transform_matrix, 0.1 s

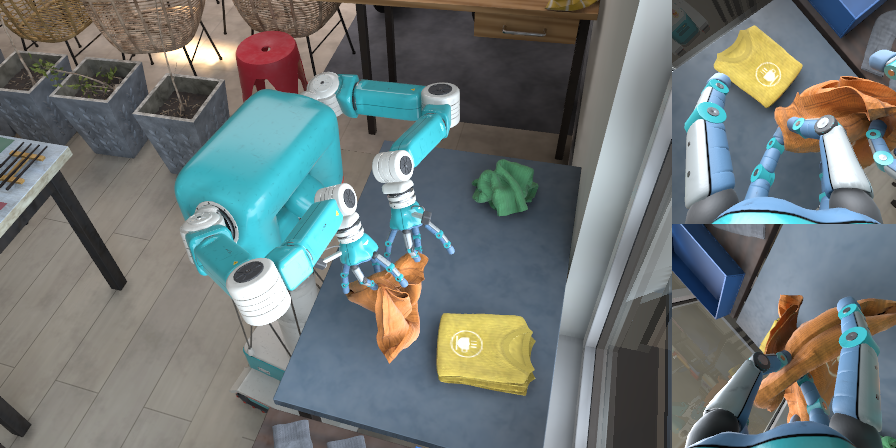R 401 -172 241, 46 -23 -85, -5 96 -29, 1, tips 0 2 121, 75 0 122, 0 16 121, -75 0 122. L 454 -53 241, 41 -33 -85, 16 -89 42, 0, tips 0 14 121, 75 0 122, 0 1 123, -75 0 122. Base. Camera 839 -873 1369, -40 54 -74, 87 48 -12
right matrix: -0.884 -0.049 0.464 0.401 -0.175 0.957 -0.232 -0.172 -0.433 -0.287 -0.855 0.241; gripper: 0.001; thumb: 0.000 0.002 0.121; index: 0.075 0.000 0.122; middle: 0.000 0.016 0.121; ring: -0.075 0.000 0.122
left matrix: 0.898 0.165 0.407 0.454 0.313 -0.891 -0.329 -0.053 0.309 0.423 -0.852 0.241; gripper: 0.000; thumb: 0.000 0.014 0.121; index: 0.075 0.000 0.122; middle: 0.000 0.001 0.123; ring: -0.075 0.000 0.122
base: 0.000 0.000 0.000

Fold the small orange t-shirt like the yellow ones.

right matrix: -0.840 -0.173 0.515 0.424 -0.303 0.936 -0.180 -0.179 -0.451 -0.307 -0.838 0.242; gripper: 0.000; thumb: 0.000 0.028 0.096; middle: 0.000 -0.021 0.090; ring: -0.076 0.000 0.121
left matrix: 0.849 0.266 0.457 0.459 0.428 -0.853 -0.300 -0.052 0.310 0.450 -0.837 0.241; thumb: 0.000 -0.015 0.100; middle: 0.000 0.038 0.079
